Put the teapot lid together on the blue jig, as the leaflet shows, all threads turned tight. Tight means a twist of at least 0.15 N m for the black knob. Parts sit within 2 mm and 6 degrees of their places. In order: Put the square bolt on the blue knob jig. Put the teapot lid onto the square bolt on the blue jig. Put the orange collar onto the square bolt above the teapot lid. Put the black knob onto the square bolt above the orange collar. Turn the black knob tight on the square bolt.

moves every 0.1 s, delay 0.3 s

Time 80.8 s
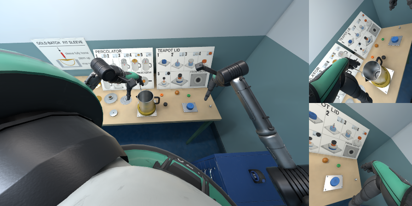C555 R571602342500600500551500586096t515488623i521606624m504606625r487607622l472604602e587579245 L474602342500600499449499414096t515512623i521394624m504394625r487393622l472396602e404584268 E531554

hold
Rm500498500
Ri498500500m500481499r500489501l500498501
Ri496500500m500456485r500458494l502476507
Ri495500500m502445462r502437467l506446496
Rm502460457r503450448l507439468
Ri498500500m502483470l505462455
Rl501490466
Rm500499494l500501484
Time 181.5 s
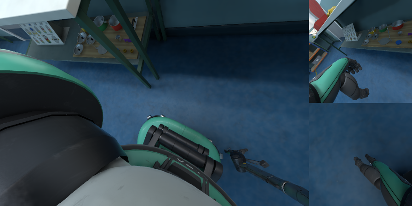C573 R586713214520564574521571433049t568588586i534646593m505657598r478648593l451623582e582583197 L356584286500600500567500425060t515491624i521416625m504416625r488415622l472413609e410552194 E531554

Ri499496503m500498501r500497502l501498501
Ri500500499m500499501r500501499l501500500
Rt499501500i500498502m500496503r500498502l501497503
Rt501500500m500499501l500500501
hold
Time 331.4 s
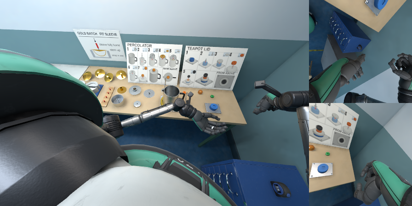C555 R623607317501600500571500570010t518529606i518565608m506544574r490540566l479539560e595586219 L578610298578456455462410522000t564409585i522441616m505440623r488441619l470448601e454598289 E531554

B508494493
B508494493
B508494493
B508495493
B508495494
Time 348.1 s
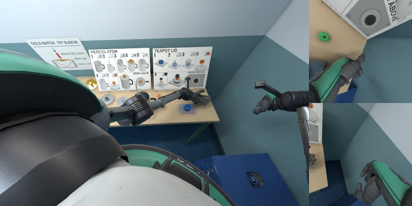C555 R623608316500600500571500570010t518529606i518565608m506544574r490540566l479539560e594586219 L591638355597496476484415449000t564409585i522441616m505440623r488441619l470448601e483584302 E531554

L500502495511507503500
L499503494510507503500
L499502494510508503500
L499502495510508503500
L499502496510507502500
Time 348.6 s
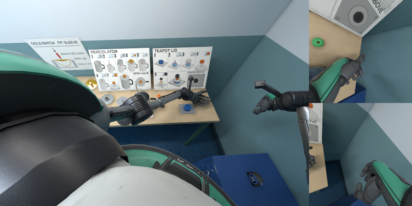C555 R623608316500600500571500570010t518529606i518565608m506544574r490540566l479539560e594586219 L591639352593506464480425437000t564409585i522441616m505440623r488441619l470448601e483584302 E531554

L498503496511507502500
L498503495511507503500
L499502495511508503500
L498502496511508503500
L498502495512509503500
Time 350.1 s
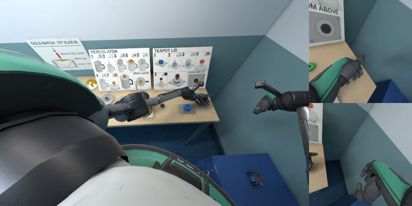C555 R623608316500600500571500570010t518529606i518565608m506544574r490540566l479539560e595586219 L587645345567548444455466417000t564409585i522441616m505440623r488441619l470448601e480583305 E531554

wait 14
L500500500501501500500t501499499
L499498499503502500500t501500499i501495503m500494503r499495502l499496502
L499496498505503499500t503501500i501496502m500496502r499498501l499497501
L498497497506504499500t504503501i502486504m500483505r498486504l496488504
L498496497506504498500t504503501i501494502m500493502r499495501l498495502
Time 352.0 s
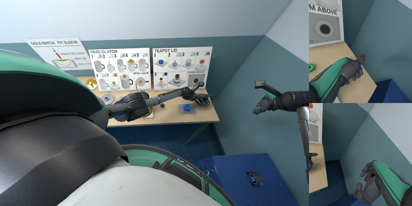C555 R623608316500600500571500570010t518529606i518565608m506544574r490540566l479539560e595586219 L587645345566549443454467418000t564409585i522441616m505440623r488441619l470448601e480583305 E531554

L498496498507504498500t503502501i502486503m500483503r498485503l497488503
L498496499506504499500i500494502m500494501r500495501l499495501
L499496498506503499500i502485502m500483502r498484502l497487502
L499497498506503499500i501494501m500495501r500495501l499496501
L499497498505503499500t499500501i502485500m500484501r498485500l497488500
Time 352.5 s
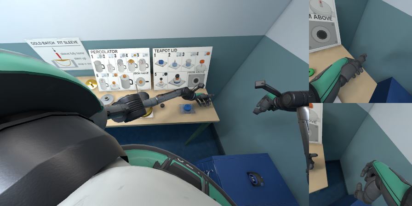C555 R623608316500600500571500570010t518529606i518565608m506544574r490540566l479539560e595586219 L586644344563554445448477418000t569412585i525428621m505424628r486429622l467438605e477585305 E531554

L499498498504502499500i503477498m500475498r497476497l496484498
L499498499503502499500i504471496m500469495r496467493l494477497
L499499500502502500500i503476493m500471491r497473492l494479495
Li502483493m500481492r498483494l496484494
Lr499493497
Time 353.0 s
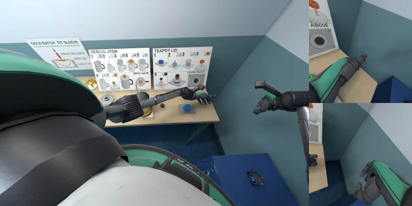C555 R623608316500600500571500570010t518529606i518565608m506544574r490540566l479539560e595586219 L585642343561559447443487419000t569412587i528400622m506394630r483399623l461416606e474586305 E531554

hold
hold
hold
hold
hold
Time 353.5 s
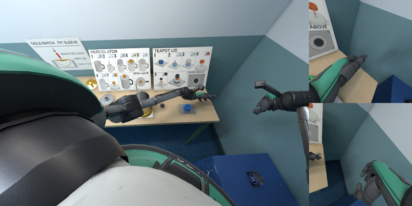C555 R623608316500600500571500570010t518529606i518565608m506544574r490540566l479539560e595586219 L585642343561559447441488420023t569412587i531378614m506370621r480377616l456396600e474586305 E531554

L499494499
L499487498
L498477496
L496468495501500500500
L492458495504500503500
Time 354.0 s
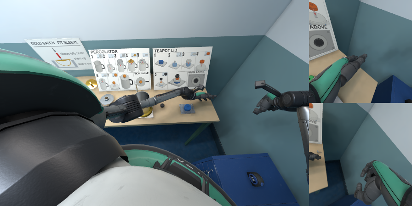C555 R623608316500600500571500570010t518529606i518565608m506544574r490540566l479539560e594586219 L585641343561559447442488420023t569412587i531378614m506370621r480377616l456396600e474586305 E531554

L485452494506500507500
L474454496507500509500
L464461498507500509500
L457470500507500509500e462489512
L452477501507500510500
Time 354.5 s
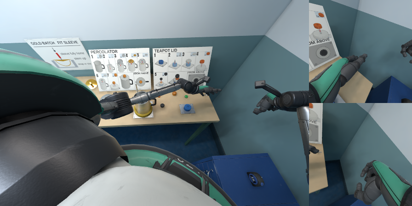C555 R623608316500600500571500570010t518529606i518565608m506544574r490540566l479539560e595586219 L581623340558565451443489419024t569412587i531378614m506370621r480377616l456396600e462586310 E531554

L450480502507501510500
L450480502507501509500
L450480503507501509500
L449483503507501510500
L449486504507501510500
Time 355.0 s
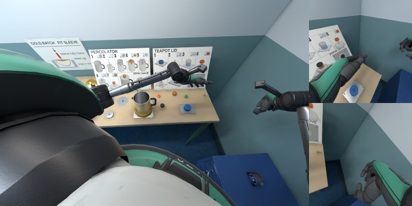C555 R623608316500600500571500570010t518529606i518565608m506544574r490540566l479539560e595586219 L557607341546580462446492416024t569412587i531378614m506370621r480377616l456396600e441580315 E531554

L448490505507500510500
L448494507507500510500
L447498508507500510500e459463493
L447500509507500510500
L448501509507500510500
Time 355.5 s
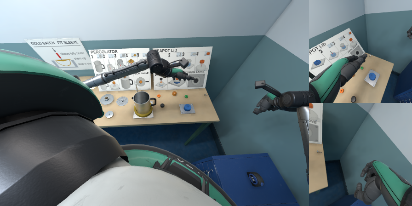C555 R623608316500600500571500570010t518529606i518565608m506544574r490540566l479539560e595586219 L529599343532591475447495415024t569412587i531378614m506370621r480377616l456396600e419569315 E531554

L449503509507500510500
L450503508507500509500
L459502506507500509500
L470501505507500509500
L481501503506500507500
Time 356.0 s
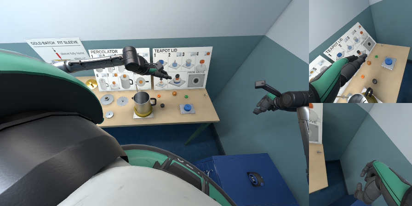C555 R623608316500600500571500570010t518529606i518565608m506544574r490540566l479539560e595586219 L500600348514598488449497414024t569412587i531378614m506370621r480377616l456396600e399545309 E531554

L489501502504500505500
L495500501
hold
L500500500500500501500
hold
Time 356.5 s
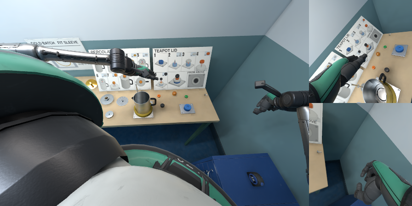C555 R623608316500600500571500570010t518529606i518565608m506544574r490540566l479539560e595586219 L485600351501600500449501414024t569412587i531378614m506370621r480377616l456396600e394526305 E531554

hold
hold
Lt504510507i497502502m500508503r500501501
Lt504534521i492507505m499540507r503524507l502508503
Lt485566535i489513508m499577484r507565496l511536504
Lt448585529i490514508m500571459r509576465l520558485
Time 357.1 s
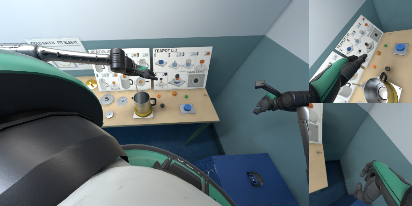C555 R623608316500600500571500570010t518529606i518565608m506544574r490540566l479539560e595586219 L484600351500600500449500414024t569412587i531378614m506370621r480377616l456396600e394527305 E531554

Lt449562516i492510504m502541449r507552445l519551461
Lt462537501m501511472r503517457l507528461
Lt486515496i498501500m501503492l506506475
Lt493507498m500500496r500500495l504500494
Ll501500496
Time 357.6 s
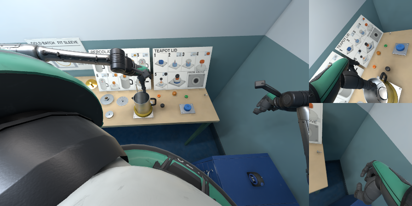C555 R623608316500600500571500570010t518529606i518565608m506544574r490540566l479539560e595586219 L484600351500600500449500414059t531497627i517393624m505455587r490459585l472455586e394527305 E531554

Lr500500499
Ll500500498 B501500503
B502498512
B504496526
B506495539
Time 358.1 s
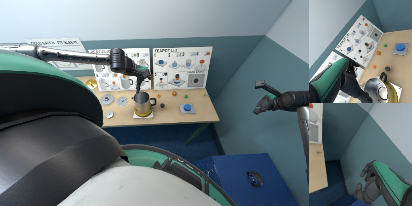C555 R623608316500600500571500570010t518529606i518565608m506544574r490540566l479539560e595586219 L484600351500600500449500414070t515512623i515397625m506456575r490460566l479461560e394527305 E531554

B508494550
B509493559
B510492567
B511492572
B512491574
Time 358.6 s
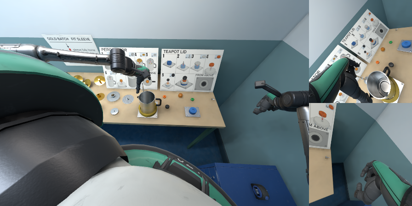C555 R623608316500600500571500570010t518529606i518565608m506544574r490540566l479539560e595586219 L484600351500600500449500414071t515512623i515397625m506456574r490460566l479461560e394527305 E531554

B512491574
B511492571
B510493565
B509493557
B507494547
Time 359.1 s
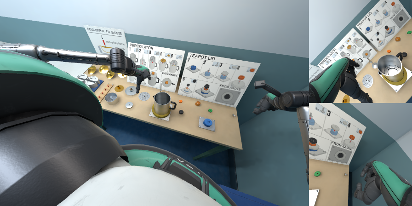C555 R623608316500600500571500570010t518529606i518565608m506544574r490540566l479539560e595586222 L484600351500600500449500414071t515512623i515397625m506456574r490460566l479461560e392527303 E531554

B505496535
B503497522
hold
hold
hold
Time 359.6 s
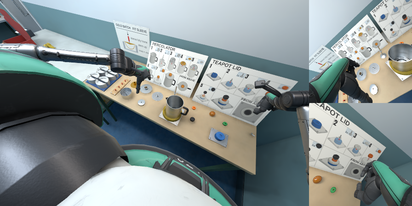C555 R623608316500600500571500570010t518529606i518565608m506544574r490540566l479539560e594586219 L484600351500600500449500414071t515512623i515397625m506456574r490460566l479461560e393527305 E531554

hold
hold
hold
hold
hold
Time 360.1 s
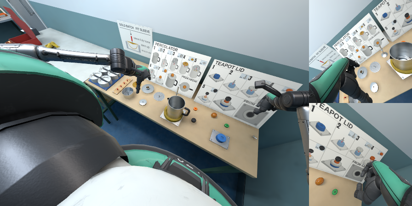C555 R623607316500600500571500570010t518529606i518565608m506544574r490540566l479539560e595586219 L484600351500600500449500414071t515512623i515397625m506456574r490460566l479461560e394527305 E531554

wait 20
R507505494500498500500
R516511487500495500500
R525518479500494500500
R531524474500495500500
R532529473500495500500
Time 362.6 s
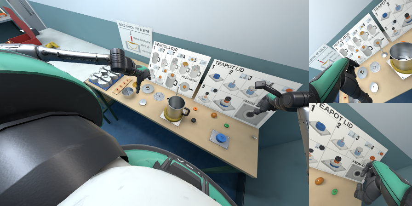C555 R625609315501600500569500572010t518529606i518565608m506544574r490540566l479539560e596586215 L484601351500600500449500414071t515512623i515397625m506456574r490460566l479461560e394527305 E531554

R530532475501494500500
R527536478501494500500
R524539480500495500500
R519542484500495500500
R514544488500495500500
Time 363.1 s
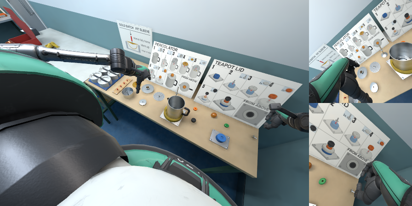C555 R641624302500600500561500579010t518529606i518565608m506544574r490540566l479539560e598584202 L484600351500600500449500414071t515512623i515397625m506456574r490460566l479461560e394527305 E531554

R507537493500495500500
R503527497501495499500
R501516500501496499500
R500509500500498500500
R499503500500499500500
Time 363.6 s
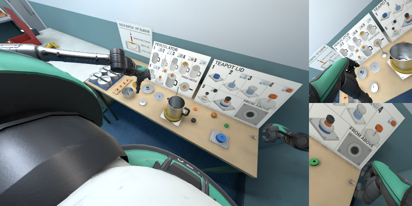C555 R648644295500600499553501585010t518529606i518565608m506544574r490540566l479539560e597585201 L484600351500600500449500414071t515512623i515397625m506456574r490460566l479461560e394527305 E531554

hold
hold
hold
hold
hold
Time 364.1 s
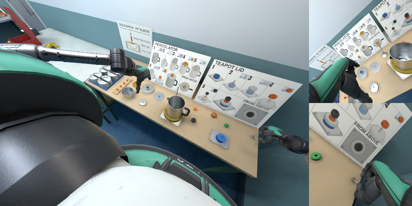C555 R649649295500600500550500587010t518529606i518565608m506544574r490540566l479539560e596585202 L484600351500600500449500414071t515512623i515397625m506456574r490460566l479461560e394527305 E531554

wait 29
R500500500500500501500
R501503501503500506500
R501506502506500511500
R502508502508500513500
R503509502508500513500
R502511501508500513500
R501511502508501513500
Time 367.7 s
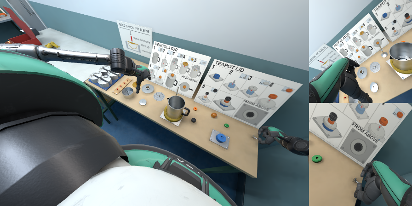C555 R648651296489599506550500587010t518529606i518565608m506544574r490540566l479539560e597585203 L484600351500600500449500414071t515512623i515397625m506456574r490460566l479461560e394527305 E531554

R501511501507501513500
R501511500507500513500
R500508499506500511500
R499505500505500508500
R500502500504500505500
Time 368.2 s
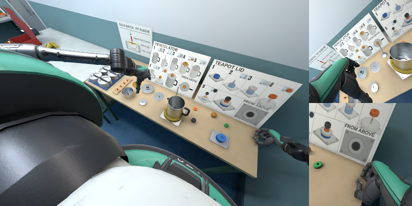C555 R648656297465592520550500587010t518529606i518565608m506544574r490540566l479539560e597585212 L484600351500600500449500414071t515512623i515397625m506456574r490460566l479461560e394527305 E531554

R499501500502500503500
hold
R500500500500500501500
hold
Rt499500500
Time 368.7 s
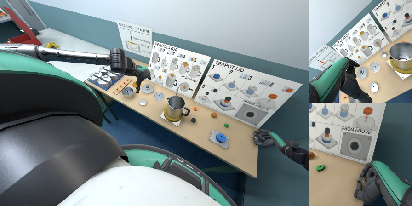C555 R648658297455585526550500587010t518529606i518564608m506544574r490540566l479539560e598583220 L484600351500600500449500414071t515512623i515397625m506456574r490460566l479461560e394527305 E531554

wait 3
R500501500
hold
Rt499500501
R500500500
hold
R500501500t500505500i500495500
hold
Ri501495500
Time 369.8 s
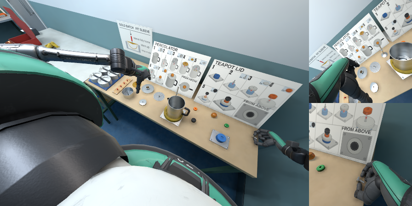C555 R648658297454585526550500587010t517530607i518564608m506544574r490540566l479539560e598582220 L484600351500600500449500414071t515512623i515397625m506456574r490460566l479461560e394527305 E531554

R500500500i501495500
Ri500495500
Rt499502500i500495500
Rt499503500i500495500
Ri501495500
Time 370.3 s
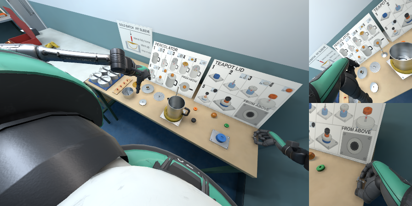C555 R648658297454585526550500587002t518534606i519559608m506544574r490540566l479539560e598582220 L484600351500600500449500414071t515512623i515397625m506456574r490460566l479461560e394527305 E531554

R500501500t500503500
Rt500500499i500499499m500500499
Rt500503498i500497497m500500497r500500497l500500497
hold
R500500500t500504498i501496498m500500497r500500497
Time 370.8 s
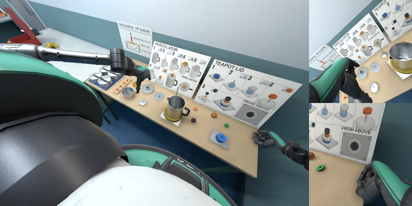C555 R648658297454585526550500587000t518536607i519552609m506544574r490540566l479539560e598582220 L484600351500600500449500414071t515512623i515397625m506456574r490460566l479461560e394527305 E531554

Rm500500497r500500497l500500498
R500500500
Rt500502499i500498499m500500497r500500497l500501498
Rt500502500m500500497r500501498l500501498
R500501500m500500498
Rr500501500
Rm500500501l501500500
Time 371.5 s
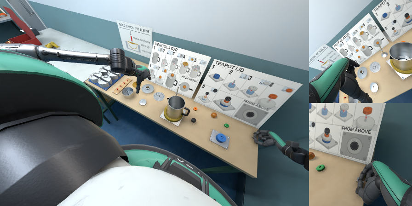C555 R648658297454585526550500587000t518537606i519552607m507544569r490540561l479540555e598582220 L484600351500600500449500414071t515512623i515397625m506456574r490460566l479461560e394527305 E531554

hold
Rt500502499
Rt500503499
Ri500497499m500500499r499500499
Rt500504498m500500498l500500499
R500500500i501497498r500501498
R499499501m500501498l500500499
R499498501t500503499i500497499r500501499
R500496500t500502499i500498499m499500500
R501493499498500496500m500499502r500499501l500500501
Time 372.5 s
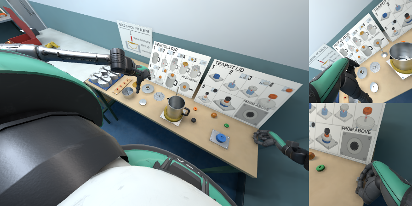C555 R648658297454585526550500587000t518537606i519552608m507544566r490541559l479541553e598582221 L484600351500600500449500414071t515512623i515397625m506456574r490460566l479461560e394527305 E531554

R501490499494500490500r500499502
R500487500492500486500m500500502
R499484500491500485500
R498483501491500485500
R497483502492500485500
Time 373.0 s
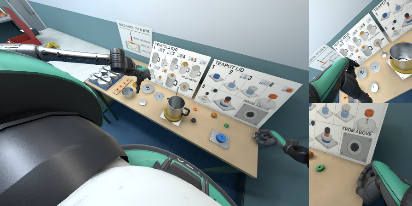C555 R648656297460589522550500587000t518537606i519552608m507544567r490541559l478541554e597584214 L484600351500600500449500414071t515512623i515397625m506456574r490460566l479461560e394527305 E531554

R493485503492500485500t501503499i501497498
R489489504491500485500i501496498m500500499r500501499
R486493505491500485500t501504499m500500498l500500499
R484497506491500485500r500501498
R483499506491500485500t500504498
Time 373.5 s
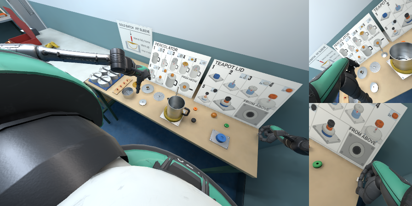C555 R647647298491599506550500587000t518537606i519552608m506544567r490541560l478541554e598584202 L484600351500600500449500414071t515512623i515397625m506456574r490460566l479461560e394527305 E531554

R484500506490500485500m500501499l501501499
R484501506490500484500
R485503506491500484500
R487508505491500485500
R491512504491500485500
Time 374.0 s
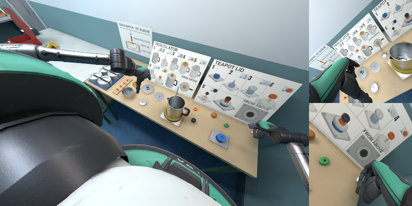C555 R640646300516598490550500586000t518537606i519552608m506544565r490542558l478541553e595587204 L484600351500600500449500414071t515512623i515397625m506456574r490460566l479461560e394527305 E531554

R495515502491500484500t500502499i500497498
R497517501491500484500m500499501r500499501l500499501
R499514500491500485500m500499502r500499502l500499502
R499509500492500487500
R499506500494500490500m500500502
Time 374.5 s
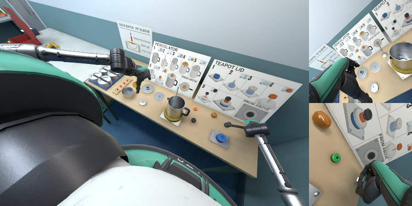C555 R636650301544586474551500586000t518537606i519552608m506545565r490542558l479542552e589591211 L484600351500600500449500414071t515512623i515397625m506456574r490460566l479461560e394527305 E531554

R499504501496500493500
R500502500497500495500
hold
hold
hold
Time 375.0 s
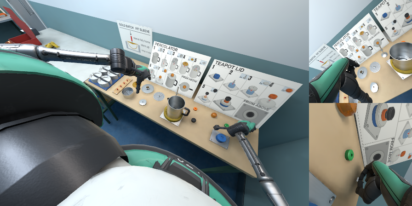C555 R636655301561570464551500586000t518537606i519552608m507544567r490541560l478541554e584593218 L484600351500600500449500414071t515512623i515397625m506456574r490460566l479461560e394527305 E531554

hold
hold
R501502499
R501504499
R500500500
R500499499
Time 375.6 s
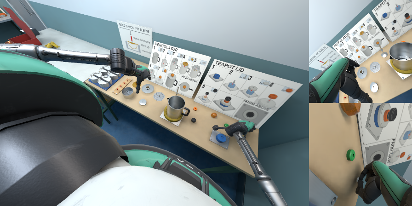C555 R636655301562569463551500586000t518537606i519552608m507544567r490541560l478541554e584593218 L484600351500600500449500414071t515512623i515397625m506456574r490460566l479461560e394527305 E531554

hold
hold
R500500500
hold
hold
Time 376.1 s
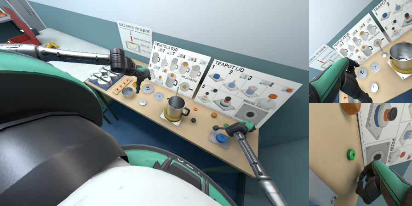C555 R636655301562569463551500586000t517537606i519552608m507544567r490541560l478541554e584593218 L484600351500600500449500414071t515512623i515397625m506456574r490460566l479461560e394527305 E531554

hold
R500500499i500498499
Rt500501500i500499500
R501500499t500499500i500501500
R501499499
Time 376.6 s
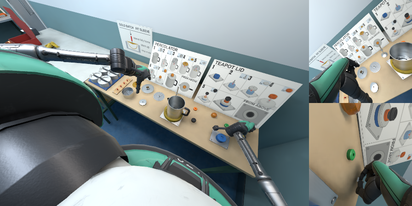C555 R636655301562569463551500586000t517537606i519552608m507544567r490541560l478541554e584593218 L484600351500600500449500414071t515512623i515397625m506456574r490460566l479461560e394527305 E531554

R501496499t500497500i500502500
R500493500t500497500i499503500
R500487500t500493502i499509500m500500502r500500502l500500502
R500481500t500491501i499512500r500499504
R500478500t500494500m500500502r500499505
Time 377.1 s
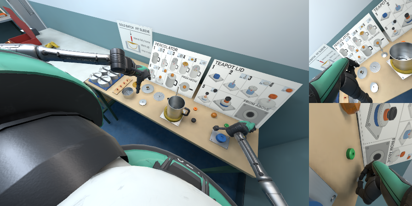C555 R636654301562569463551500586000t517536606i519553608m506544568r490541560l478541554e584593217 L484600351500600500449500414071t515512623i515397625m506456574r490460566l479461560e394527305 E531554

R500479500t500498499i499505500m500500504r500499503l500500502
R500484500m500500504r500500502
R501491500
R501496500m500500502r500500501l500500501
R500498500
